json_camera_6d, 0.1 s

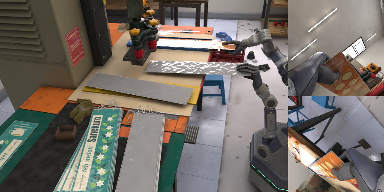R 496 -317 1712, -96 -23 18, -4 72 70, 0, tips 16 39 124, 21 52 126, 4 50 124, -12 47 121, -28 49 109. L 494 -146 1438, -91 -35 23, -18 83 53, 0, tips 15 -40 123, 22 -53 125, 4 -52 124, -13 -49 121, -28 -51 109. Base. Camera 1580, -9 -80 -59
{"right": {"position": [0.496, -0.317, 1.712], "rotation": [0.289, -0.660, 0.694, -0.039, 0.716, 0.697], "gripper": 0.000, "thumb": [0.016, 0.039, 0.124], "index": [0.021, 0.052, 0.126], "middle": [0.004, 0.050, 0.124], "ring": [-0.012, 0.047, 0.121], "little": [-0.028, 0.049, 0.109]}, "left": {"position": [0.494, -0.146, 1.438], "rotation": [0.379, -0.437, 0.816, -0.183, 0.829, 0.528], "gripper": 0.000, "thumb": [0.015, -0.040, 0.123], "index": [0.022, -0.053, 0.125], "middle": [0.004, -0.052, 0.124], "ring": [-0.013, -0.049, 0.121], "little": [-0.028, -0.051, 0.109]}, "base": [0.000, 0.000, 0.000]}

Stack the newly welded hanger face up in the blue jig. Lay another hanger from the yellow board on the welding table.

{"right": {"position": [0.496, -0.316, 1.713], "rotation": [0.286, -0.677, 0.678, -0.027, 0.701, 0.712], "gripper": 0.000, "thumb": [0.016, 0.038, 0.124], "index": [0.020, 0.054, 0.126], "middle": [0.004, 0.052, 0.124], "ring": [-0.012, 0.049, 0.121], "little": [-0.028, 0.050, 0.109]}, "left": {"position": [0.500, -0.145, 1.460], "rotation": [0.384, -0.435, 0.814, -0.199, 0.822, 0.533], "gripper": 0.000, "thumb": [0.013, -0.053, 0.119], "index": [0.020, -0.044, 0.122], "middle": [0.004, -0.049, 0.123], "ring": [-0.012, -0.047, 0.120], "little": [-0.027, -0.051, 0.109]}, "base": [0.000, 0.000, 0.000]}
